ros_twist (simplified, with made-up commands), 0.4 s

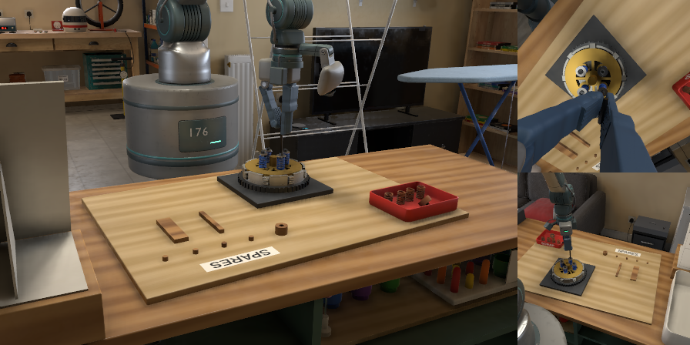R 518 39 162, 1 -3 -100, 88 47 0, 4. Base. Camera 1462 -563 431, -82 47 -32, 49 87 1

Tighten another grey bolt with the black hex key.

twist: {linear: {x: 0.013, y: -0.003, z: 0.001}, angular: {x: 0.01, y: 0.00, z: -2.07}}
gripper: {position: 0.000}
cmd_vel: {linear: {x: 0.000, y: 0.000}, angular: {z: 0.000}}
